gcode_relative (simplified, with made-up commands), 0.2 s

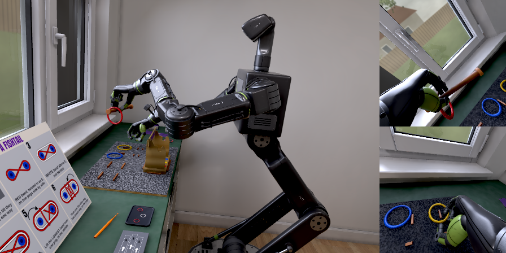R 568 -181 55, 22 38 -90, 84 -55 -3, 11, tips 18 29 107, 17 66 108, 7 43 74, -10 40 66, -21 39 59. L 600 27 262, 37 -10 -92, -87 32 -39, 9, tips 15 -34 125, 23 -58 125, 6 -58 125, -10 -43 56, -22 -42 51. Base. Camera 285 1239 515, 1 -97 -24, -99 -3 10

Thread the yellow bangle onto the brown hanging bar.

T1 G91 G1 X0.5 Y-1.7 Z-2.3 A-0.7 B-0.5 C-0.7 S10.9
T2 G91 G1 X6.9 Y0.4 Z0.3 A0.1 B0.9 C6.9 S0.0
